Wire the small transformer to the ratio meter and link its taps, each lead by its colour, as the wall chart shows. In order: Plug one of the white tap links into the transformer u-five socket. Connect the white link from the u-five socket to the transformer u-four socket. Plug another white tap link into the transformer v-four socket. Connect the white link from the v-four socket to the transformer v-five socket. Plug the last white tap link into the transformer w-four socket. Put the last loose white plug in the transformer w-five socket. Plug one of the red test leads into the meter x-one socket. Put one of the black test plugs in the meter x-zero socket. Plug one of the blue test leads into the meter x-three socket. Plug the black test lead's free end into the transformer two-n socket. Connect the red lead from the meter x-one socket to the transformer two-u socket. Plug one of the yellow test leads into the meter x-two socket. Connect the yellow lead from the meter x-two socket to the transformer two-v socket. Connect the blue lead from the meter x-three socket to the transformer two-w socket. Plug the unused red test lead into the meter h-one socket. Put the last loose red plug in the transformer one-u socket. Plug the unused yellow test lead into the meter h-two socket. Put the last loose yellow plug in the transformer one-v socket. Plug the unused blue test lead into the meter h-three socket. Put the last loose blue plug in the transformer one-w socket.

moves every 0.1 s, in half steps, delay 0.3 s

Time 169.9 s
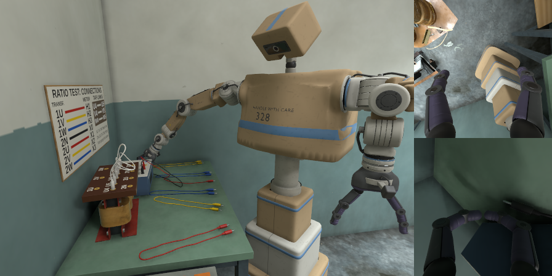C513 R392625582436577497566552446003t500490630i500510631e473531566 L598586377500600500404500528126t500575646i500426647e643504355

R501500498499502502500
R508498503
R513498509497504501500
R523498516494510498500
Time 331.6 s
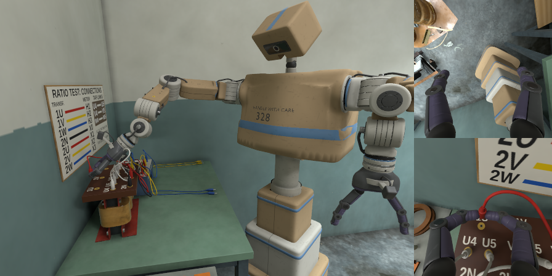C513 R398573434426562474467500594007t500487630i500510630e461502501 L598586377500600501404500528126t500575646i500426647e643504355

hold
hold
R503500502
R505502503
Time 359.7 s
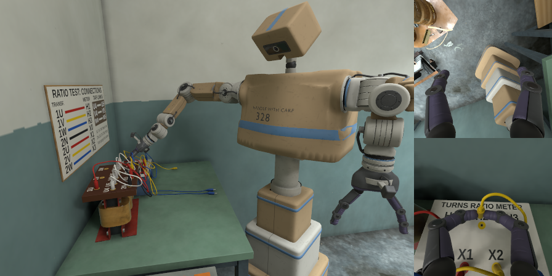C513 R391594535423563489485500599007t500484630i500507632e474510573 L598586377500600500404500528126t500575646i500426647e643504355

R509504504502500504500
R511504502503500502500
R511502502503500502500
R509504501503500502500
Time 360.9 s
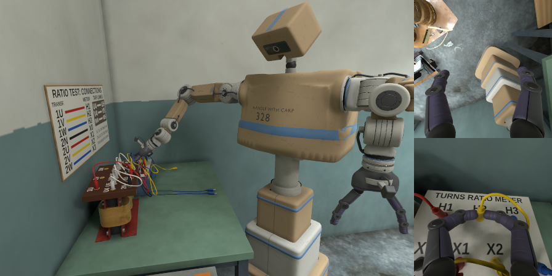C513 R394600536421560492486495599007t500484630i500507632e474513573 L598586377500600500404500528126t500575646i500426647e643504355

R503512502t500511494i500483488
R503512502t500513492i500480485
R503514502t500515491i500478484
R503518502t500518489i500475481
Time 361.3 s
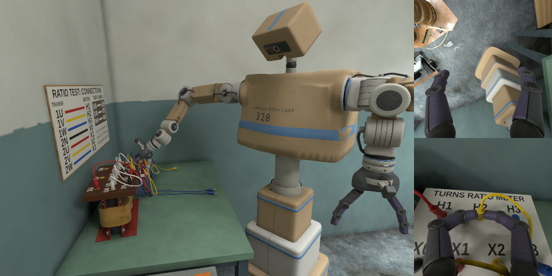C513 R394602536421560492486495599007t500484630i500507631e474516572 L598586377500600500404500528126t500575646i500426647e643504355

R503520502t500519488i500473478
R503520502
R501498503500500500500
hold
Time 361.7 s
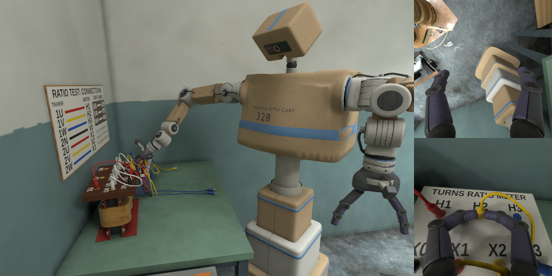C513 R394603536420560492486495599007t500484630i500507631e474518572 L598586377500600501404500528126t500575646i500426647e643504355

hold
hold
hold
hold
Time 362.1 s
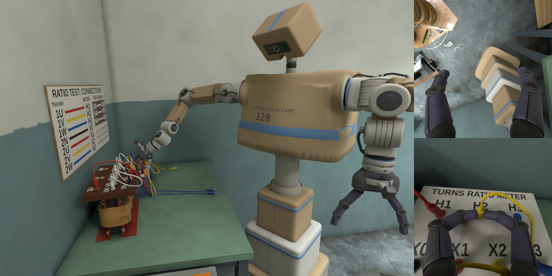C513 R394603536421561492486495599007t500484630i500507631e474517572 L598586377500600501404500528126t500575646i500426647e643504355

R499496502
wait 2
Rt500518489i500476480
Rt500509495i500489490
Rt500498500i500506498
Rt500494501i500513499
Ri500515500
Rt500495501i500513501
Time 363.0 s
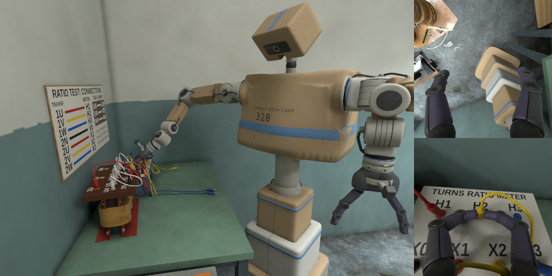C513 R394603536421561492486495599007t500484630i500507631e474517572 L598586377500600500404500528126t500575646i500426647e643504355

Rt500499499i500508500
Ri500501500
Rt500501499i500498500
Ri500497500
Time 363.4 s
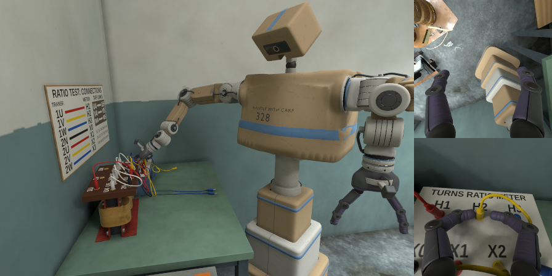C513 R393603536421560492486495599026t500478631i500521630e474517572 L598586377500600500404500528126t500575646i500426647e643504355

R506494502
R511490502
R514480500
R519466501
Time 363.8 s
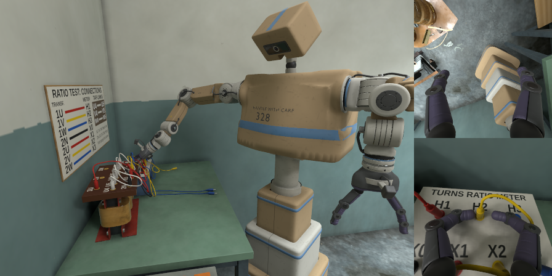C513 R393603536421560492486495599027t500479630i500522630e474517572 L598586377500600500404500528126t500575646i500426647e643504355

R522448503
R523432501
R522422503498502499500
R525416505492506497500
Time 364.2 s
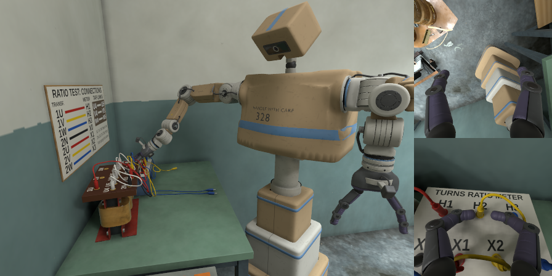C513 R396599537421560492486495599026t500479630i500521630e474512573 L598586377500600500404500528126t500575646i500426647e643504355

R530420509487514494500
R537426513480522491500
R545434519473528486500
R555446523470534484500
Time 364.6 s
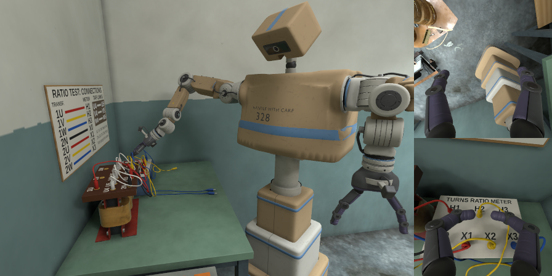C513 R400584537421561492488497599026t500479630i500521630e476495572 L598586377500600500404500528126t500575646i500426647e643504355

R560456529468540483500
R559470531468540483500
R559480534469542481500
R561492535471542482500
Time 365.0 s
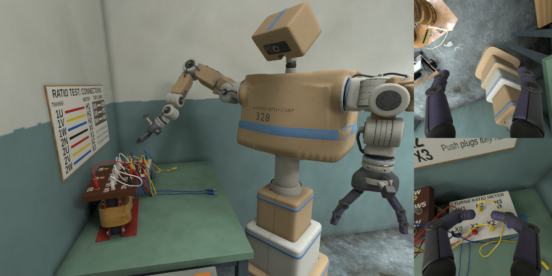C513 R410571541425566496508515599026t500479630i500521630e484478572 L598586377500600500404500528126t500575646i500426647e643504355

R560500539472544484500
R557506541474546485500
R554510542477546484500
R550516544479546485500
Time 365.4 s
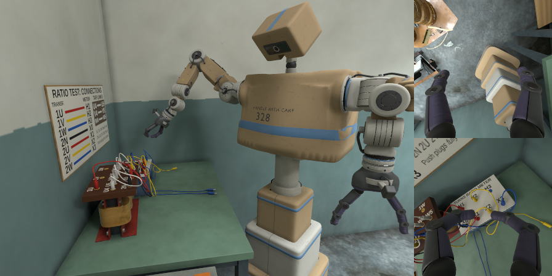C513 R422567548433575501539534586026t500479630i500521630e492468571 L598586377500600500404500528126t500575646i500426647e643504355

R544520545479548488500
R540522544480550491500
R532522546482550495500
R520522548482550498500
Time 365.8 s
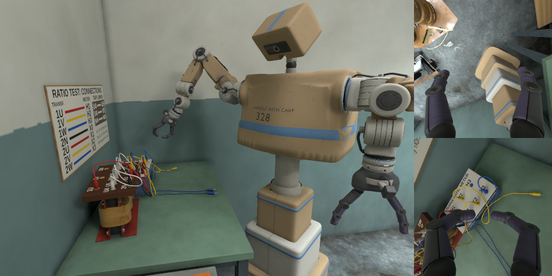C513 R434570557443582508568541560026t500479630i500521630e497464571 L598586377500600500404500528126t500575646i500426647e643504355

R507520546483550500500
R495518545484550506500
R490518546486550510500
R488518545486550510500
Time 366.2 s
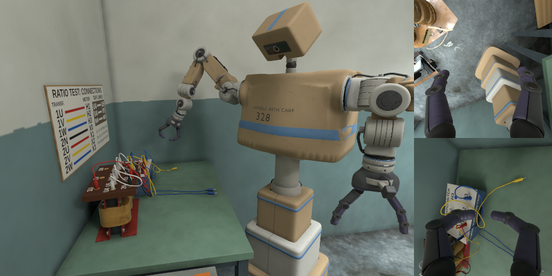C513 R440575567451586515586544525026t500479630i500521630e497466573 L598586377500600500404500528126t500575646i500426647e643504355

R488518545486550510500
R491518542488550511500
R491520542487552513500
R492520540487552513500
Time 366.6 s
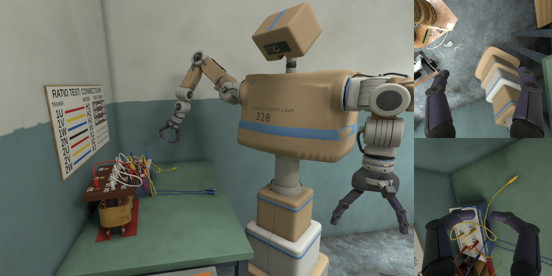C513 R438580577454586523586550487026t500479630i500521630e494470575 L598586377500600500404500528126t500575646i500426647e643504355

R494520540488550514500
R496522538488550514500
R497522537488550514500
R498522535488550514500
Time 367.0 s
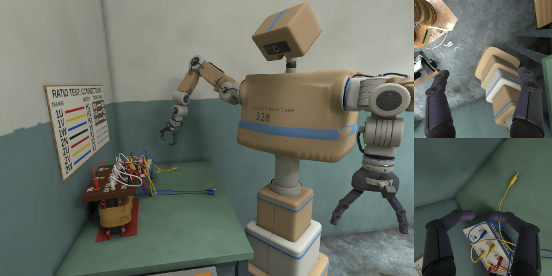C513 R436585586457585531570553451026t500479630i500521630e491476576 L598586377500600500404500528126t500575646i500426647e643504355

R499520533490552515500
R500520532490552515500
R500522529490552515500
R501522527490552515500
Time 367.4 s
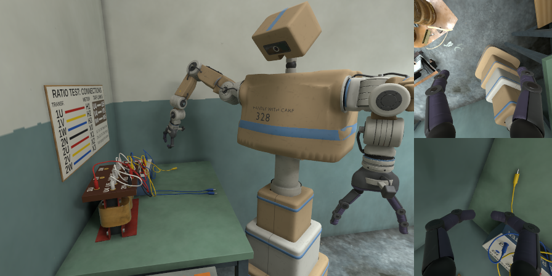C513 R434590594461584538542553426026t500479630i500521630e487482578 L598586377500600500404500528126t500575646i500426647e643504355

R503520524491550516500
R504520522493550514500
R505520521493552514500
R506520516493552517500
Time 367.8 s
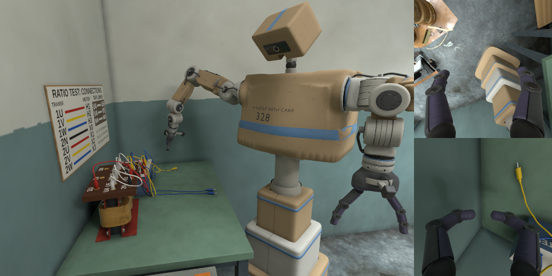C513 R434596601469584546500548412025t500479630i500521630e483491578 L598586377500600500404500528126t500575646i500426647e643504355

R507518515493552517500
R506516512496552517500
R507516507496550517500
R508516506496550517500
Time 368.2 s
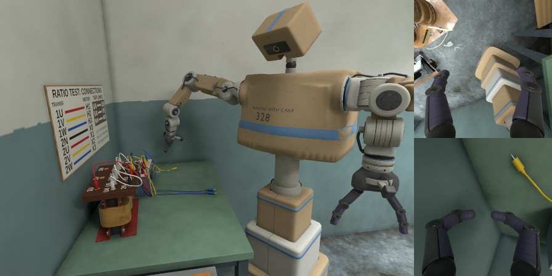C513 R435601605477583550467542415025t500479630i500521630e481496578 L598586377500600500404500528126t500575646i500426647e643504355

R509514504496552517500
R509512501499552516500
R509512497499552516500
R509510494499552516500
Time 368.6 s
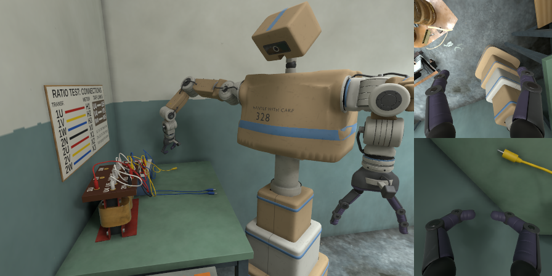C513 R436605607487583554433533433025t500479630i500521630e478503577 L598586377500600500404500528126t500575646i500426647e643504355

R508510491499550516500
R510512485500550517500
R512516479501552516500
R513520470501552516500
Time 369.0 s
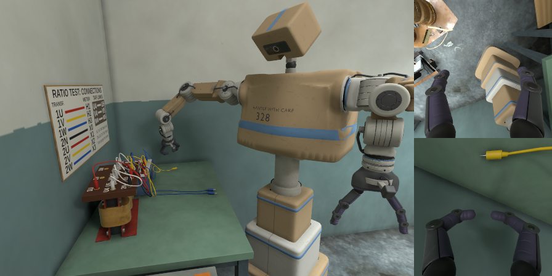C513 R438608607498583555410522463025t500479630i500521630e476510574 L598586377500600500404500528126t500575646i500426647e643504355

R513526460501552516500
R512528457504550515500
R513526460504544512500
R511520466503534509500
